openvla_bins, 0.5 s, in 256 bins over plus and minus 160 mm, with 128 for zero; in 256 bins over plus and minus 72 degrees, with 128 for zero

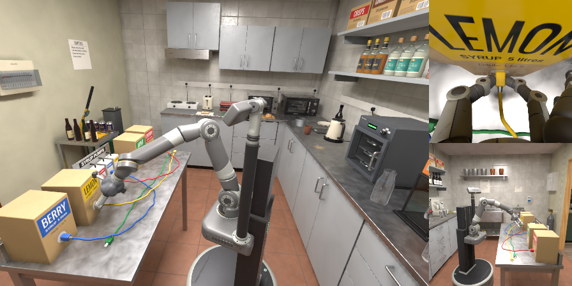R -557 291 984, -62 73 30, -4 -41 91, 14, tips 0 -20 175, 30 126 155, 0 18 177, -30 126 155. Base. Camera 736, 4 -93 -37

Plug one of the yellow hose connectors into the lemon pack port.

127 128 128 128 128 128 44 128 100 139 128 128 128 128 167 148 128 128 128 128 128 128
